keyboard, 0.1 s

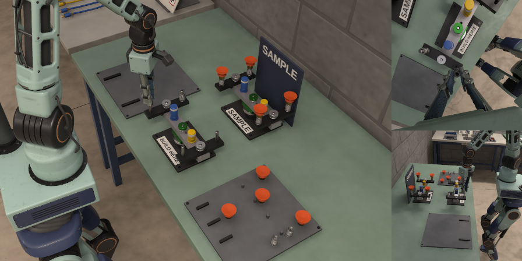R -150 922 1051, 0 100 0, -26 0 -97, 18. Base. Camera 1935, 0 72 70, 100 0 0

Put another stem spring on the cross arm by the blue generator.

> f8 x3
